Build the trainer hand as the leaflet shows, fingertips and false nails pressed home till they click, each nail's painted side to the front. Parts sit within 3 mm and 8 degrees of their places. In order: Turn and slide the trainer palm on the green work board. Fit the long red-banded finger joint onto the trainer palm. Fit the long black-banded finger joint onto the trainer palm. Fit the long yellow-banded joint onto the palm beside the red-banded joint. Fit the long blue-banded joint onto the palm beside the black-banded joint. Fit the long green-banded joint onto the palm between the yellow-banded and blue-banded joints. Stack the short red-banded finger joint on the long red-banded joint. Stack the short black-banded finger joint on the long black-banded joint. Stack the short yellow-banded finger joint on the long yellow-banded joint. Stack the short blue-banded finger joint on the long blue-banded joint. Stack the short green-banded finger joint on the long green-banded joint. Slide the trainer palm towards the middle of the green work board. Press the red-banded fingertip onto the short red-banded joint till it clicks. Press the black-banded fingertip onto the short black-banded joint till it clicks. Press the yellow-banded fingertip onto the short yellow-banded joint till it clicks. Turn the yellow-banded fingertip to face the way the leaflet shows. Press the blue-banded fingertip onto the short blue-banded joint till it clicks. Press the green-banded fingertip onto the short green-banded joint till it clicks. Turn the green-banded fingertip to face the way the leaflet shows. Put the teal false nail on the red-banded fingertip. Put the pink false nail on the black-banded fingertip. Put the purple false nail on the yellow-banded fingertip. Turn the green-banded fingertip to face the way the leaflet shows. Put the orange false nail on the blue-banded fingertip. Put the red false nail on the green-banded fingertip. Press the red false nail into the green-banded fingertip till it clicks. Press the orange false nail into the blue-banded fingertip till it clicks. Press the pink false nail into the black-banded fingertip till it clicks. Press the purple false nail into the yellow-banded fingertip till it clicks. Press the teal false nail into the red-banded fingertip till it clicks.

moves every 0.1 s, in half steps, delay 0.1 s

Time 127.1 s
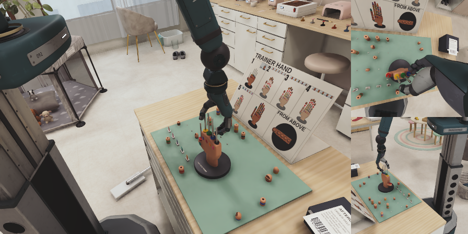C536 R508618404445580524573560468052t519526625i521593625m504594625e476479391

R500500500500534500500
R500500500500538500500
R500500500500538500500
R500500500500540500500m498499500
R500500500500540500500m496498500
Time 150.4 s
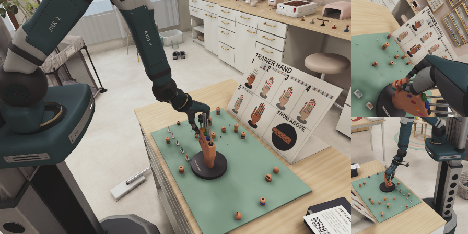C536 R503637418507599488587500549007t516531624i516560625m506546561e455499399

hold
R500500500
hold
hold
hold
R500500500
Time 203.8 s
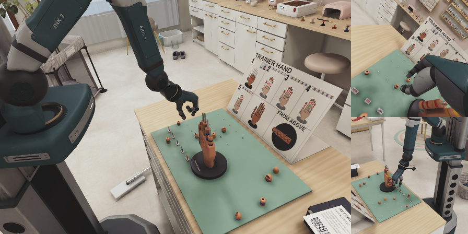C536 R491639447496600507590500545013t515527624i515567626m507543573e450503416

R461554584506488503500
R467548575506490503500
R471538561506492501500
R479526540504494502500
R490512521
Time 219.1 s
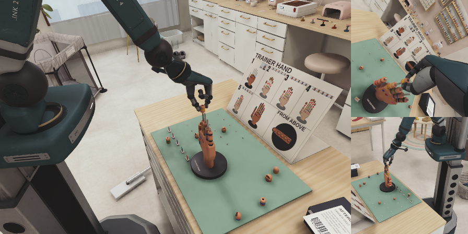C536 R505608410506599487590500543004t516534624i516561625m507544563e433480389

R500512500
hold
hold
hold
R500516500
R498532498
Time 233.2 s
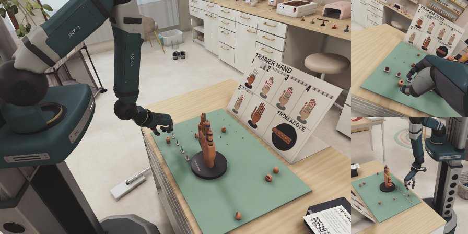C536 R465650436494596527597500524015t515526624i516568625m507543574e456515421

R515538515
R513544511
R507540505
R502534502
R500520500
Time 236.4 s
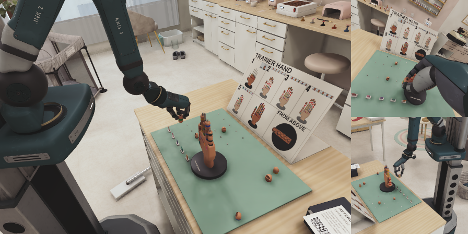C536 R487620422500596528600500501003t515535624i515562625m507544564e437483394

R552416451498516500500
R554422449500516500500
R554444449500516500500
R554468449500514500500
R544492458498512500500
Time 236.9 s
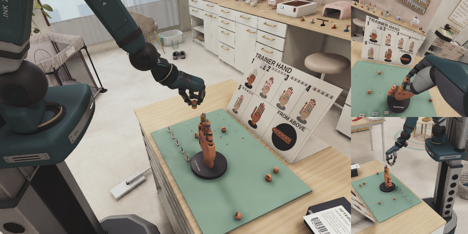C536 R501601410504596528599500486003t515535624i515562625m507545563e425476385

R531506469500508500500
R515508483
R505504491
hold
hold
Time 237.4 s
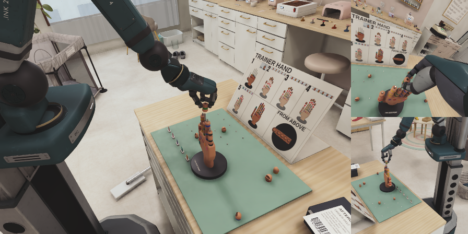C536 R506602404505596527598500481003t515535624i515562625m507545563e428478384

R500500498500500500500
hold
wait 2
R498506500
R494514503
R496520502
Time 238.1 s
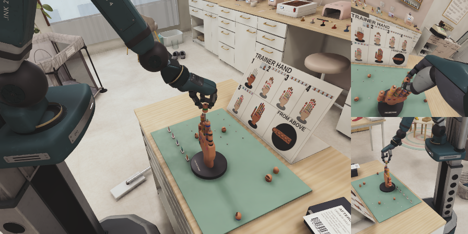C536 R506603404505596527598500481003t515535624i515562625m507545563e429478384

R498520500t500509497
hold
hold
R498500500
hold
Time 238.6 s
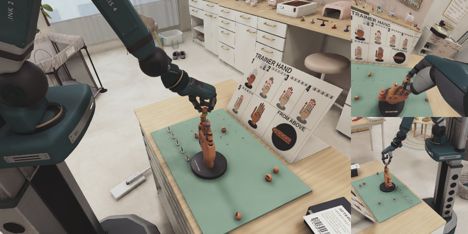C536 R506605404505596527598500481003t515535624i515562625m507545563e432479385

R500504500
R498520500
R498534500
R498538500
R500528500
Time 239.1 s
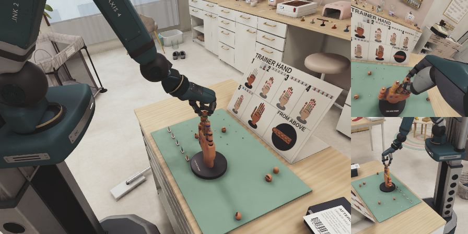C536 R506611404505596527598500481003t515535624i515562625m507545563e437482386

R498514500
hold
hold
hold
R500500500t501504499i501495499
Rt501500500i500499500
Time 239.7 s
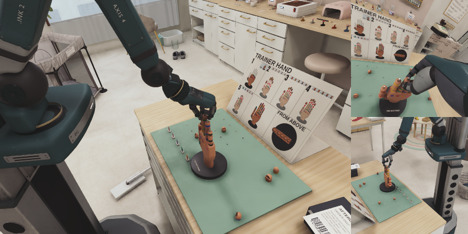C536 R506613404505596527598500481003t515535624i515562625m507545563e438483386

Rt500498500i500502500
Rt500496500i500504500
Rt500488500i500511500m500500502
R500500500t500476500i500523499m500497504
Rt500468501i500531500m500498507
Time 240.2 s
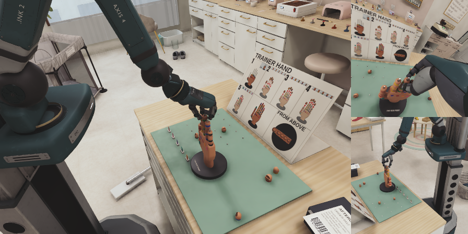C536 R505613404505596527598500481015t515527624i515570626m507544564e438483386

Rt501469500i500530499m499499507
Rm499501506
Rt500486498i500510498m500501504
Rm500501503
hold
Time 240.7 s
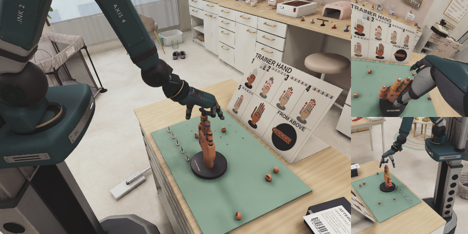C536 R506613404505596527598500481069t515490624i515604624m506543573e438483386

hold
hold
hold
hold
R500488500
R498464498
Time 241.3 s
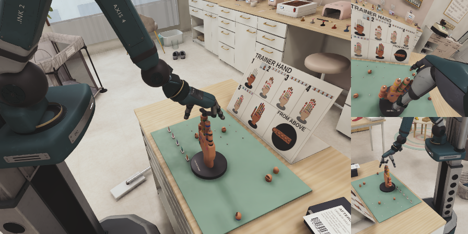C536 R506612404505596527598500481071t515488623i515605624m506544574e438483386

R490452497496498504500
R475456494493494513500
R459468492490490521500
R445474489486488527500
R437478488487486531500
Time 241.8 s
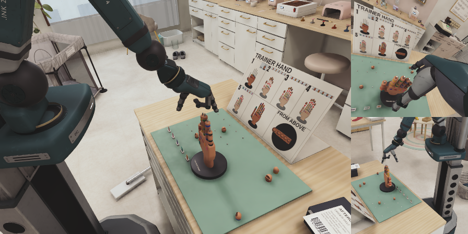C536 R497602402491597521598512487071t515488623i515605624m506544574e424476384

R436478486485484535500
R439486487487482535500
R439500487487480535500
R443526489489480531500
R451556494490480527500
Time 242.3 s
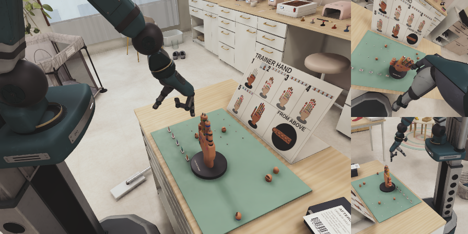C536 R480601398462592506592538500071t515488623i515605624m506544574e418474383

R464584499494482521500
R476602502495484512500
R482612504498486502500
R486614505499490494500
R486614505503492486500
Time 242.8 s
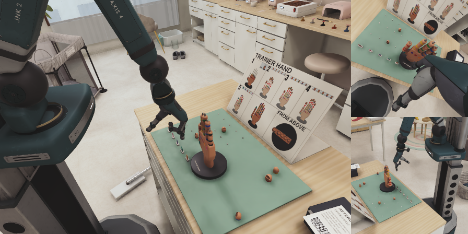C536 R473627399454589496588546510071t515488623i515605624m506544574e441485388

R488614503504496476500
R490606503505498471500
R492590503505498471500
R494562503504498478500
R496528500
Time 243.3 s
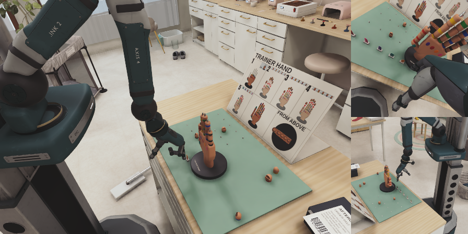C536 R471652399472596498595528515071t515488623i515605624m506544574e462505393

hold
hold
hold
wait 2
R500500500
hold
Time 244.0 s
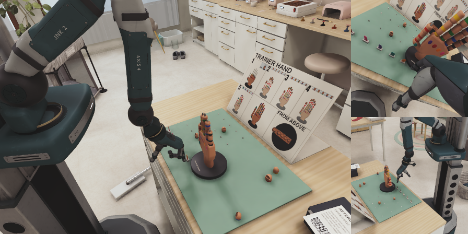C536 R471653399474597499595526515071t515488623i515605624m506544574e463507393

Ri501501500m500500507
Ri503501500m499508528
Ri505501500m498534546
Ri505500500m498558542
Ri502500500m499554524
Ri501502500m500529506
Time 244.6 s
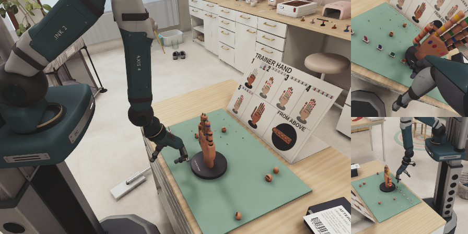C536 R471653399474597499595526515095t515488623i520603625m504593626e463507393

Rm500513500
Ri501503499
hold
hold
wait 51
R500520500503500488500
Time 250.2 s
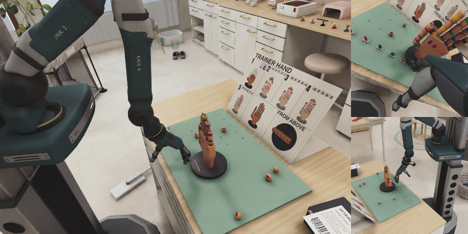C536 R471653399474597499595526515096t515488623i521606624m504606626e463507393

R498538500506500475500
R496548500507500469500
R498546500507500469500
R502534500506500475500
R510520499503500486500
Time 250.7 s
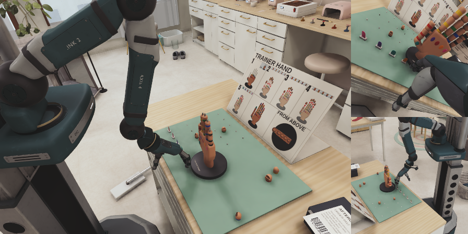C536 R472662400495600503599504515096t515488623i521606624m504606626e472526395

R514508501
R514504501
R514500501
R516502501500502500500m500504499
R518502502m500507498
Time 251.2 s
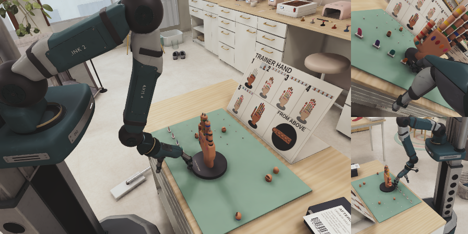C536 R475664400499600504599500515096t515488623i521603625m505600626e473527395

R518502502m499509498
Ri500506498m499512498
Ri500508497m499515498
Ri500509497m499517497
Ri499510496m498519497
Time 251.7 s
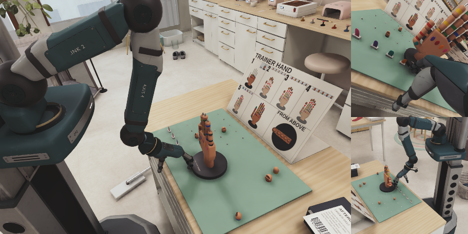C536 R476664400500600504599500515096t515488623i521600626m505597626e473527395

R514504503i499511496m498520496
Ri499512495m498522496
Ri500513495m498523495
Ri500513495m498524495
Ri500513495m498525494
Ri500513494m497525493
